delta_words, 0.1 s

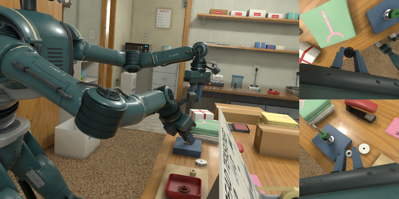R 158 301 893, 54 72 43, 62 1 -79, 16. L 211 211 1162, 0 100 0, -83 0 -55, 26. Base. Camera 380, 2 19 98, 100 -9 0

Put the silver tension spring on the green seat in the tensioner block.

R right 3 up 43 away 21 ccw 3 close 16 L right 0 close 13 B500500500
